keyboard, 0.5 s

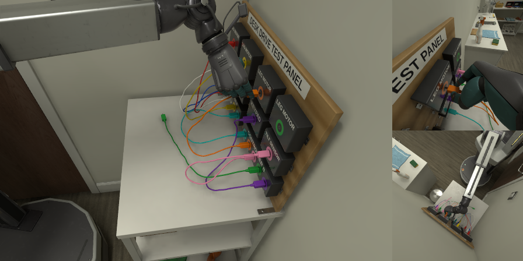R 147 362 491, 57 80 21, 11 18 -98, 0, tips 14 35 121, 16 62 122, 7 33 70, -8 29 64, -17 31 56. Base. Camera 644, 2 72 69, 100 -2 0

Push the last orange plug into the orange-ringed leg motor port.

> a1 thumb 1 -1 1
